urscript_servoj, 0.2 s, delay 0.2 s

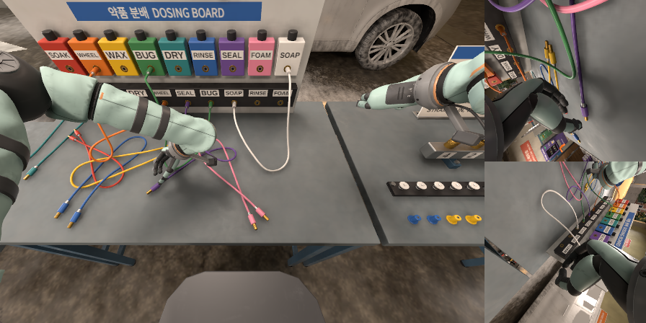R joints 122 103 -105 132 83 -49 -16, 498 -301 1076, 69 -41 -60, 31 91 -27, 0, tips 15 32 90, 15 48 92, 6 37 62. L joints 105 43 -113 102 130 -127 135, 429 242 881, -59 55 -59, -79 -55 27, 22, tips 13 -11 105, 16 -48 92, 4 -44 99. Torso joints 215. Base. Head 0 45. Camera 156 -1 1327, 58 0 -81, 0 -100 0
servoj([2.1230, 1.7939, -1.8362, 2.2975, 1.4569, -0.8617, -0.2772]) # right
rq_move(255) # right
set_thumb([0.015, 0.032, 0.090]) # right
set_index([0.015, 0.048, 0.092]) # right
set_middle([0.006, 0.037, 0.062]) # right
servoj([1.8371, 0.7441, -1.9741, 1.7885, 2.2669, -2.2234, 2.3510]) # left
rq_move(185) # left
set_thumb([0.013, -0.011, 0.105]) # left
set_index([0.016, -0.048, 0.092]) # left
set_middle([0.004, -0.044, 0.099]) # left
set_torso([0.215])
set_base([0.000, 0.000, 0.0000])
set_head([0.0003, 0.7850])

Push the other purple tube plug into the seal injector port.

set_thumb([0.015, 0.031, 0.091]) # right
set_index([0.016, 0.047, 0.091]) # right
servoj([1.7964, 0.7437, -1.9908, 1.7905, 2.2280, -2.1921, 2.3723]) # left
rq_move(177) # left
set_index([0.015, -0.047, 0.092]) # left
set_middle([0.004, -0.049, 0.105]) # left
